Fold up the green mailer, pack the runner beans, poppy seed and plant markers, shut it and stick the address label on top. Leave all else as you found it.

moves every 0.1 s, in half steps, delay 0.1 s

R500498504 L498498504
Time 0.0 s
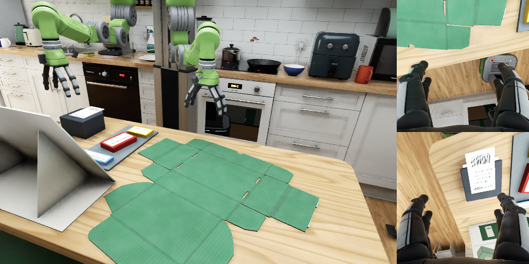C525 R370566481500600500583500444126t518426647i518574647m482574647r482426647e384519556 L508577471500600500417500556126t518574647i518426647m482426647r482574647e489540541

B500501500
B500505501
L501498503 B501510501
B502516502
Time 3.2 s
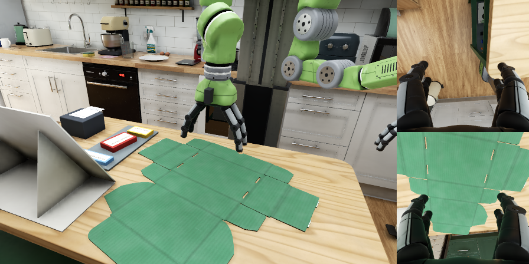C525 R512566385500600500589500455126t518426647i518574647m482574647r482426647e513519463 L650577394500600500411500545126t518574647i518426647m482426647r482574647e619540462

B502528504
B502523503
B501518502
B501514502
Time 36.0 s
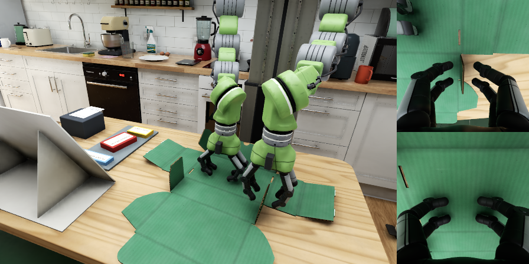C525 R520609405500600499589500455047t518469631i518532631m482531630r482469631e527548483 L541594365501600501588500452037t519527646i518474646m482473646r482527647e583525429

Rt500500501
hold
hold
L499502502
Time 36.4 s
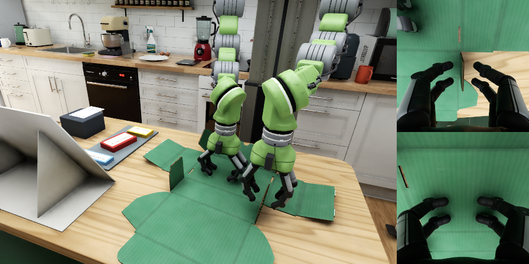C525 R520609405500600499589500455047t518469631i518532631m482531630r482469631e527548483 L541594365500600500588500452037t519527646i518474646m482474646r482526647e583525429

Ri500497502 L500502504
hold
hold
hold
Lt500498500i500502500m500508501r500491501
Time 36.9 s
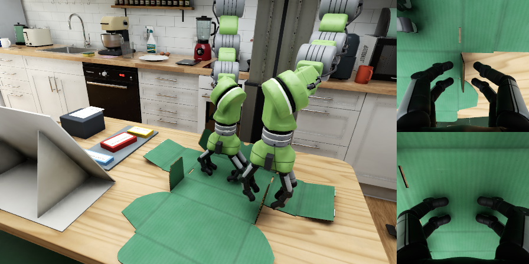C525 R520609405500600499589499455047t518469631i518532631m482531630r482469631e527548483 L541594365500600500588500452037t519527646i518474646m482474646r482526647e583526429

L500500500m500513498r500486497
Rt500501502i500496502 Lm500514497r500485496
Lm500514496r500485495
Lm500513496r500488496
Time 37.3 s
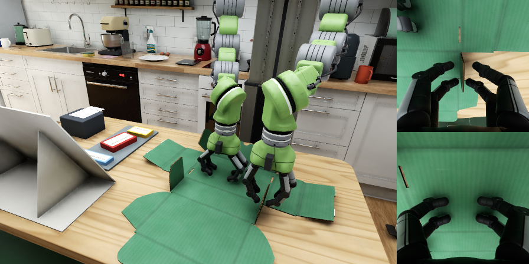C525 R520609405500600499589500455047t518469631i518532631m482531630r482469631e527548483 L541594365500600500588500452033t519525646i518476646m482487645r482512644e583526429

Lm500512496r500489496
Lm500512496r500488496
Ri500497501 Lm500512495
Lr500487494
Lr500485492
Ri500497501
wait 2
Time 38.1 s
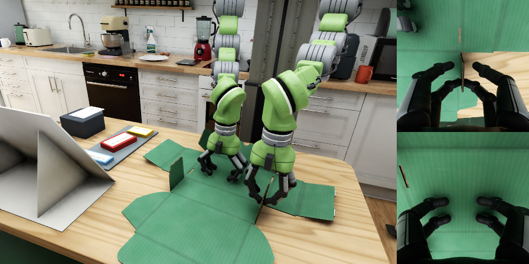C525 R520609405500600499589500455045t518469631i518531631m482531630r482469631e527548482 L541594365500600500588500452033t519525646i518476646m482492644r482506643e583526429

L502496505
L504492511
L507486518
Rt500500501i500498501 L512482527
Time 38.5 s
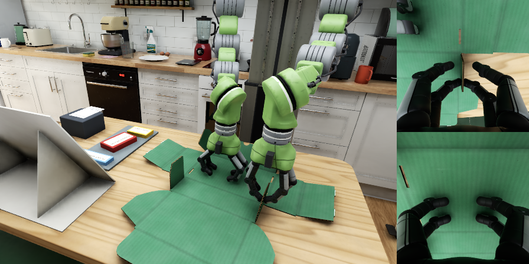C525 R520609405500600499589500455045t518469631i518531630m482531630r482469631e527548483 L542593366500600500588500452033t519525646i518476646m482492644r482506643e584526430

L517482536
Rr500499501 L522484544
Ri500500502 L525488552
Rt500499502 L527498558
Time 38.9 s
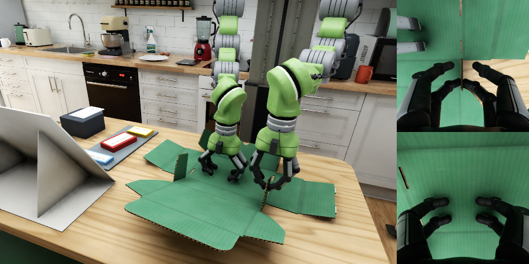C525 R520609406500600499589500455043t518470630i518529630m482531630r482471630e527548483 L546589374500600499588500452033t519525646i518476646m482492644r482506643e588530437

Ri500501502r500498501 L527512558
L524524554
Ri500502502r500497502 L521532546
Rm500499501 L517540536
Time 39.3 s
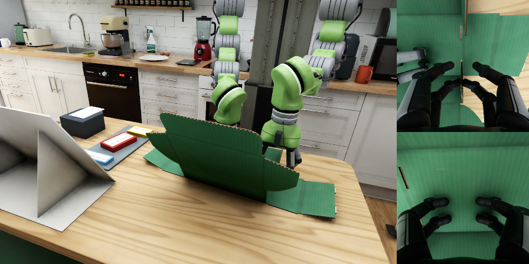C525 R520609406500600499589500455043t518470630i518529630m482531630r482471630e527548483 L552591386499600499588500452033t519525646i518476646m482491644r482505643e595536448

Ri500503502r500496502 L510554522509500495500
Re499510506 L504566511515500491500e488502482
L500566500512500492500
Ri500504503r500496502 L501558498
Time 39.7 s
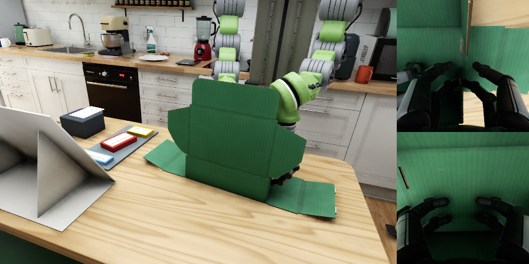C525 R520609406500600499589500455043t518470631i518529630m482531630r482470630e527548482 L554601390502600505588500452033t519525646i518476646m482491644r482504642e596540451

Rr500495502 L502540501
Ri500505503 L501522503
Lt499499501i500499501r500491498
Rt500498502r500495502 Lr500489497
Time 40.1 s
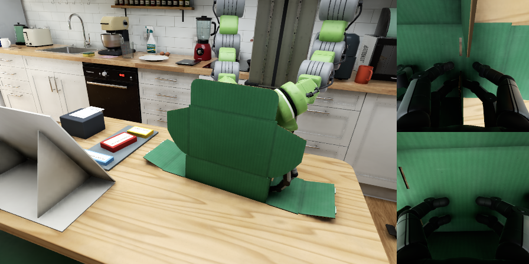C525 R520609406500600499589500455043t518470631i518529630m482531630r482470630e527548482 L554605390503600505588500452033t519525646i518476646m482491644r482504642e595541449

R500516509i500506503m500500501 Lt498498501i500498502
R511484520503502499500 Lt498497500r500488495
R525450533502504501500m500500501 Li500497502r500486493
R534428537497504503500t500500499i500500499r500501500 Li500496502r500485492
R544434550494504504500i500497498m500500499r500503499
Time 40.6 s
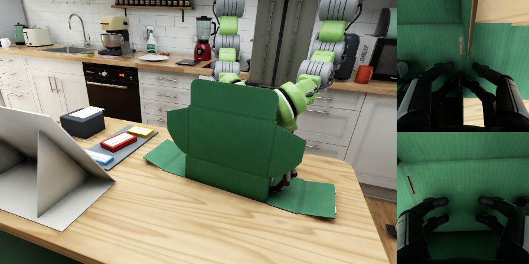C525 R523604409500600499589500454050t518468632i518534633m482531631r482465632e528549486 L553605390503600506588500452031t517524647i518476646m482491644r482505643e595540449

R549456563489502506500
R553476573485500509500t500500499i500498499r500502499
R555484579483500508500
R557486579483500508500
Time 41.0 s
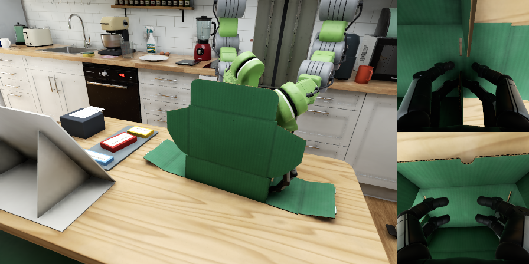C525 R533593422495599490588500453047t518469631i518532631m482531631r482468631e533552502 L553605390503600506588500452031t517524647i518476647m482491644r482504643e595540449

R557488579483500510500
R552496575483502510500
R537538555485500509500e484516576
R516574529486500507500e481518559
